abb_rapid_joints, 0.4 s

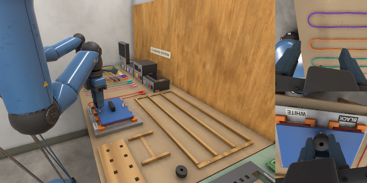R joints -25 -10 122 0 -112 -142, 333 -97 75, 0 0 -100, 22 98 0, 29. L joints 12 24 79 0 -103 38, 570 317 77, 0 0 -100, 76 -65 0, 76. Torso joints 688. Base. Camera -53 -600 405, 73 54 -42, 59 -81 -2
T_ROB_R: MoveAbsJ [-25.2,-10.3,122.2,0.0,-111.9,-142.2], vmax, fine, tool0;
T_ROB_R: g_MoveTo 28.8;
T_ROB_L: MoveAbsJ [11.7,24.1,79.4,-0.1,-103.2,37.7], vmax, fine, tool0;
T_ROB_L: g_MoveTo 76.2;
Set_torso [688.1];
Set_base [0.0,0.0,0.0];

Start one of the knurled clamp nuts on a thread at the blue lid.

T_ROB_R: MoveAbsJ [-25.1,-10.5,121.3,0.0,-110.9,-142.1], vmax, fine, tool0;
T_ROB_R: g_MoveTo 18.8;
